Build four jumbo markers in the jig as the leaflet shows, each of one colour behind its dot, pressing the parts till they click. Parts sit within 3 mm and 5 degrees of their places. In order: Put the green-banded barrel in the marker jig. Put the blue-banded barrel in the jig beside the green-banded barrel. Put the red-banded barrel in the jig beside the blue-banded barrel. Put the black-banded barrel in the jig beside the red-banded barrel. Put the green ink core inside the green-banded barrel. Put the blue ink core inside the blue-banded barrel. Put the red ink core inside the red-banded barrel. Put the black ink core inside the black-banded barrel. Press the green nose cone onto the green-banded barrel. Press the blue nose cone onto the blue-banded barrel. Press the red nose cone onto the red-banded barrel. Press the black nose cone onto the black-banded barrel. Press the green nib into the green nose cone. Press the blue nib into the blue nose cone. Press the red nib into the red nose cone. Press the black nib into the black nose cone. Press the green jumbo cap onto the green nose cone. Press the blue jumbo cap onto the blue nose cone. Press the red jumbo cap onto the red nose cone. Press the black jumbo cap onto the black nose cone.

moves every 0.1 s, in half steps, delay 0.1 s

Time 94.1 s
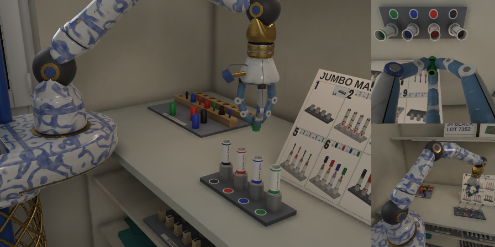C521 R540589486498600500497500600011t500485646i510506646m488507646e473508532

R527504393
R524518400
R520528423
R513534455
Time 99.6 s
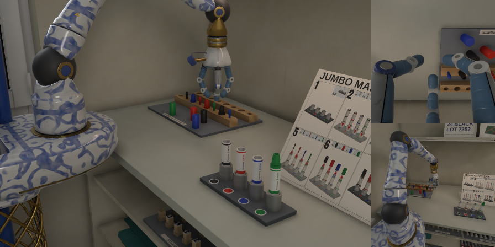C521 R522600579500600499498501600035t500475646i522513646m478512646e449500570

R477514611e488518543
R475514610e490520544
R475514610e490524544
R475514610e492530545
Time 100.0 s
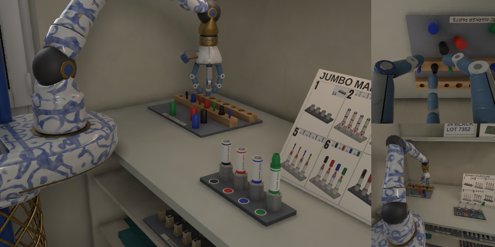C521 R517603603500600499498501600035t500475646i522513646m478512646e447504580

R475514610e492534547
R477514611e495536547
R477514611e497542547
R477518607e498548546
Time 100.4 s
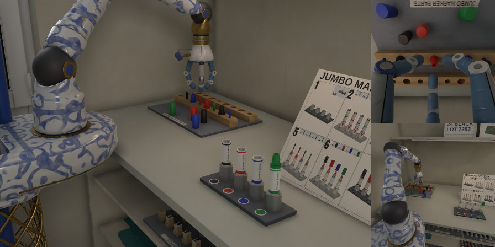C521 R512606627500600499498501600035t500475646i522513646m478512646e446513590

R478526600e500552545
R483532581e505548536
R489536550e506536525
R495530524e503522512
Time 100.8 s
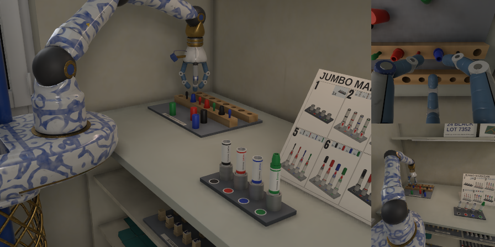C521 R509611643500600499498501600035t500475646i522513646m478512646e447521597

Re502508505
hold
R501498498502500501500
hold
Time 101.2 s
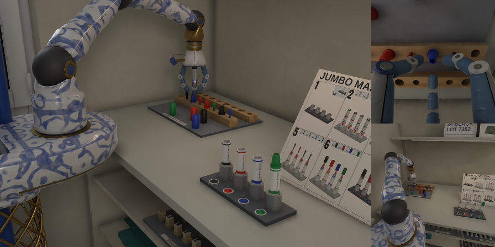C521 R509614645500600500497500600035t500475646i522513646m478512646e447524599

hold
R499516497t500505500i496498500m503498500
R497532496
R497534496t500505500i496498500m503498500
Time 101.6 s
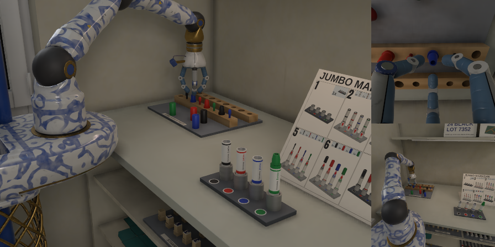C521 R509616645500600500498500600031t500477646i520512646m479512646e447524599

R498526499t500505500i496498500m504498500
R500514500t500504500i496498500
Rt500505500i496497500m504498500
Rt500505500i496497500m504498500
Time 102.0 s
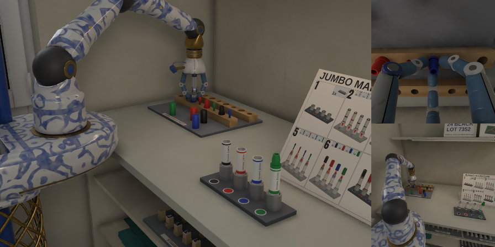C521 R508621645500600500498500600019t500484646i515509646m483509646e448526600

Rt500505500i496497500
R500500500t500499500i500499500m504498500
R500498500t500499500
R501480498t500506498i494496497m504498498
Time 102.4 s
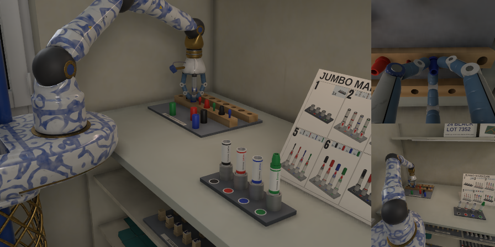C521 R508621645500600500497500600015t500485647i514508647m486508647e448526600

R501458494t500514494i484492492m511494493
R504440473t500516492i481490489m515491490
R508436451
R515444423i481489488m516490490
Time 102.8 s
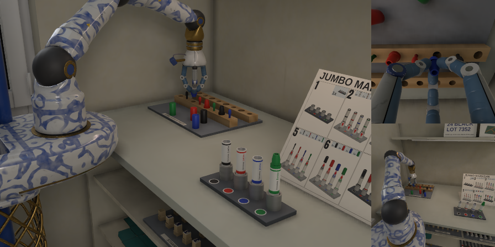C521 R509610639500600500497500600011t500488646i513508646m487507646e446518595

R518456404t500515491i479487486m519489488e490446457
R520470394t500517490i477486484m521488486
R522480391t500518490i476486484m522488486
R523486389t500517490m522488485
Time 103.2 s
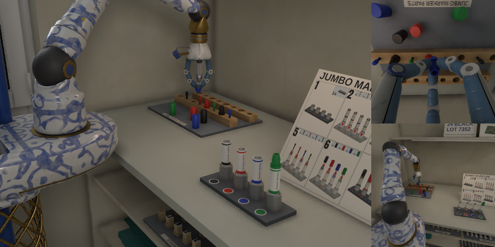C521 R512603621500600501498499600011t500489646i513507646m487507646e445510588

R521488388
R520488390
R522488391500500500500
R523488389e508480461
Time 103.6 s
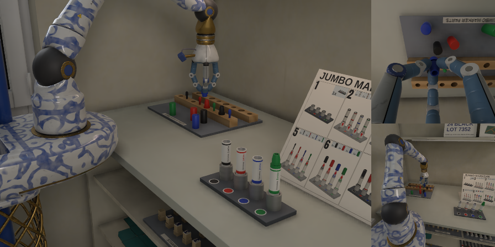C521 R517600594500600501497499600011t500489646i513507646m487507645e447500574

R521488388t500515492i478487486m520490488
R520488390t500514493i480489488m518491489
R522488391t500512494i482490489m516492491
R522488391
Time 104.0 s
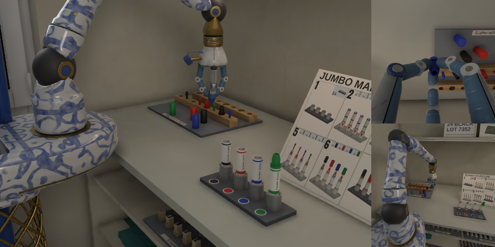C521 R521598570500600501497499600011t500488646i513507646m487507646e449497565

R520488390
R520488390
R522488391
R522488391e524504469
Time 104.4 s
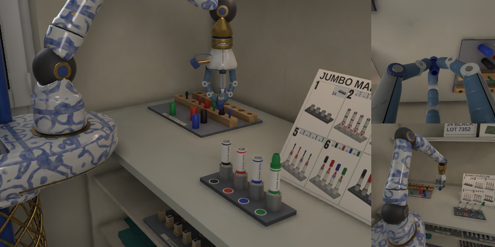C521 R525595546499600501497499600011t500488646i513507646m487507646e453496556

R521488388e526508470
R522488391e528510465
R522488391e532512462
R520488390e533514460
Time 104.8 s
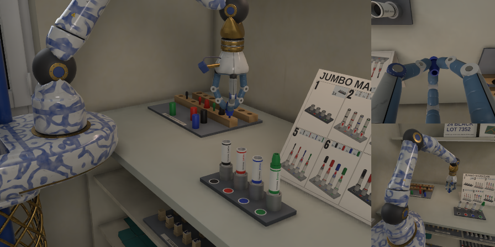C521 R529593522499600500497500600011t500488646i513507646m487507646e459498549

R520488390e534518457
R521488388e536522453
R523488389e537524451
R522492391t500513493i481490488m517491490e537528447
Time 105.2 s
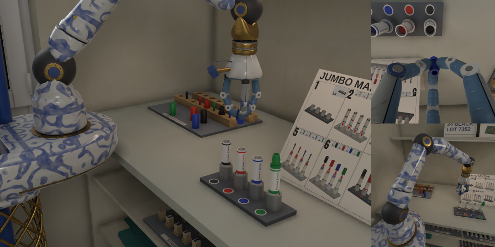C521 R533590499498600500498500600011t500488646i513507646m487507646e467503538

R519498392501500498500t500515492i479488486m519490488e537534442
R519508396t500517491i476487484m521489486
R519520407499500497500t500517490i475487483m522488485
R513532437
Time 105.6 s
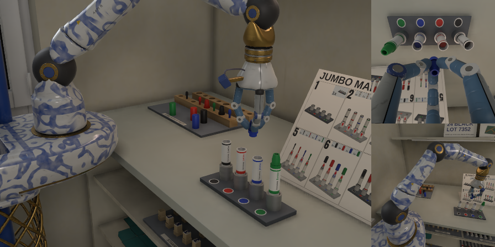C521 R537591479498600501497499600011t500489646i513507646m487507645e474509529

R506534470
R503522490
Rt500511494i482490489m516492491
Rm516493491
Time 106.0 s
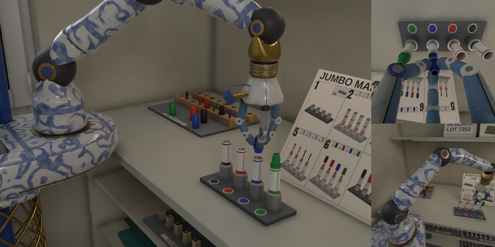C521 R538597472499600501497499600011t500489646i512508646m487507645e477514523

hold
hold
hold
R500504500499500502500
R501510498499500506500
